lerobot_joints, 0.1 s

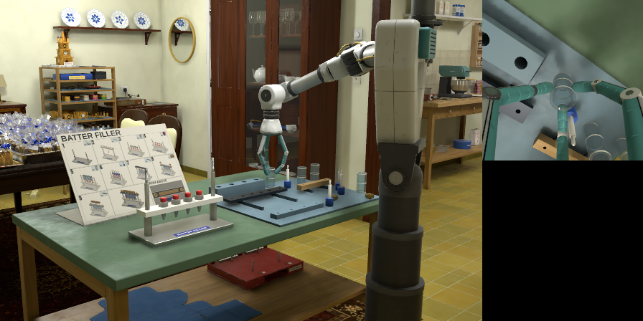R joints 87 60 -116 51 -73 66 -83, 572 -564 74, 0 0 -100, -33 -94 0, 31, tips 0 -22 199, 19 11 199, -18 11 200. Torso joints 461. Base. Camera -200 1322 507, 42 -89 -19, -90 -43 0
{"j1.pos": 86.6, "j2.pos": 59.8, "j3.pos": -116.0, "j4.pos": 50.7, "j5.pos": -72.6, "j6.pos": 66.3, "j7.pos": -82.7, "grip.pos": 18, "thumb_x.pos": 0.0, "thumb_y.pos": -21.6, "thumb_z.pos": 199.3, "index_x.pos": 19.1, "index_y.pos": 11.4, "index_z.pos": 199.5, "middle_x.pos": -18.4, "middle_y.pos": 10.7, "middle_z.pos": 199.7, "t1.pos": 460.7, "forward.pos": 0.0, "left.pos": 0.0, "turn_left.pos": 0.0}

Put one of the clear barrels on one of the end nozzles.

{"j1.pos": 89.0, "j2.pos": 60.8, "j3.pos": -115.8, "j4.pos": 52.3, "j5.pos": -73.8, "j6.pos": 68.3, "j7.pos": -81.8, "grip.pos": 9, "thumb_x.pos": 0.0, "thumb_y.pos": -13.6, "thumb_z.pos": 197.1, "index_x.pos": 7.9, "index_y.pos": 4.8, "index_z.pos": 195.7, "middle_x.pos": -7.8, "middle_y.pos": 4.2, "middle_z.pos": 196.1, "t1.pos": 460.8, "forward.pos": -0.1, "left.pos": 0.1, "turn_left.pos": 0.0}
